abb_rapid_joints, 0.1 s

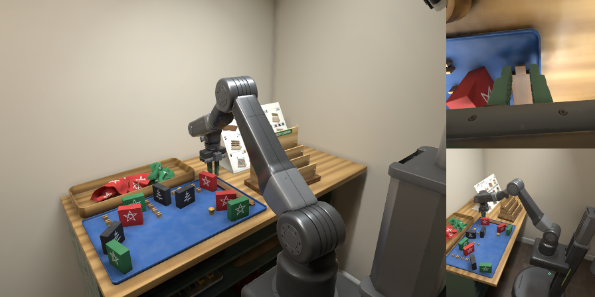R joints 9 58 56 0 67 -8, 691 -163 42, 0 0 -100, -1 -100 0, 22. Torso joints 403. Base. Camera -268 495 618, 75 -56 -36, -60 -80 -2
MoveAbsJ [8.7,57.6,55.8,0.1,66.6,-8.2], vmax, fine, tool0;
g_MoveTo 22.0;
Set_torso [403.2];
Set_base [0.0,0.0,0.0];

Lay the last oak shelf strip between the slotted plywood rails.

MoveAbsJ [8.8,58.9,56.5,0.0,64.5,-8.3], vmax, fine, tool0;
